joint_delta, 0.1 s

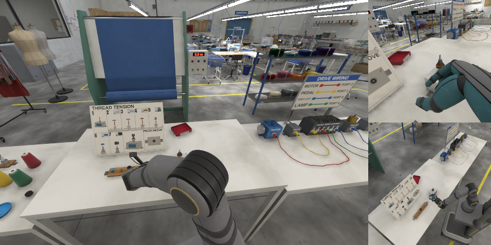R joints -30 15 3 122 104 -60 12, 496 82 98, 76 1 -64, 1 -100 0, 15, tips 12 20 104, 13 59 106, 5 37 62. Torso joints 526. Base. Camera 22 127 636, 77 -30 -57, -37 -93 0

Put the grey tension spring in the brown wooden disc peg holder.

R552405460597452565483501t500500500i500500500m500500500 B500500500
